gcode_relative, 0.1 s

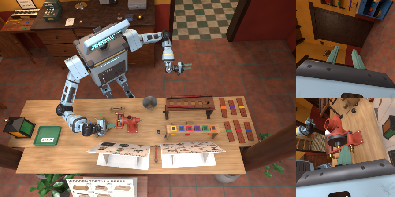R 488 -247 194, 11 81 -57, 69 -48 -54, 0. L 401 645 181, 48 88 2, 0 3 -100, 42. Base. Camera 1105 -271 1454, -44 26 -86, 58 81 -5

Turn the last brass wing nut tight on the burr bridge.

T1 G91 G1 X1.5 Y-1.8 Z-1.0 A0.0 B0.0 C0.0 S0.3
M100 (base) -0.2 0.2 0.0
